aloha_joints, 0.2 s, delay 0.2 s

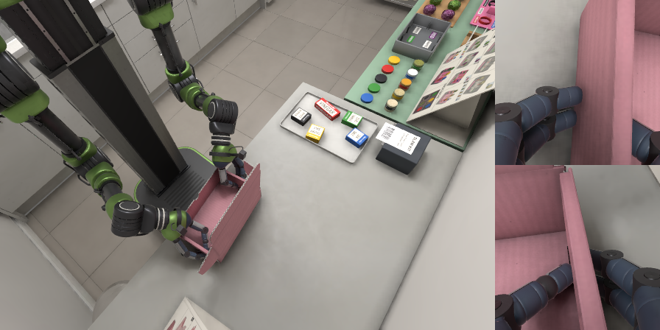R joints 6 -5 119 45 -78 66, 573 -184 23, 75 0 -66, 6 -100 6, 2, tips 0 -10 143, 12 9 147, -12 10 145. L joints -14 -6 124 38 -73 109, 506 49 23, 49 -12 -86, 13 -97 21, 4, tips 0 16 143, 12 -4 143, -12 -6 145. Torso joints 556. Base. Camera 850 -193 844, -38 33 -87, 76 64 -9
[-0.241, -0.104, 2.173, 0.661, -1.276, 1.894, 0.03, 0.000, 0.016, 0.143, 0.012, -0.004, 0.143, -0.012, -0.006, 0.145, 0.104, -0.094, 2.078, 0.793, -1.358, 1.151, 0.02, 0.000, -0.010, 0.143, 0.012, 0.009, 0.147, -0.012, 0.010, 0.145, 0.556, 0.000, 0.000, 0.000]

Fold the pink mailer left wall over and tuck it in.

[-0.316, -0.067, 2.165, 0.510, -1.323, 1.949, 0.00, 0.000, -0.004, 0.133, 0.012, 0.010, 0.135, -0.012, 0.017, 0.132, 0.106, -0.097, 2.061, 0.804, -1.350, 1.136, 0.00, 0.000, 0.016, 0.128, 0.012, -0.017, 0.133, -0.012, -0.012, 0.134, 0.555, 0.000, 0.000, 0.000]
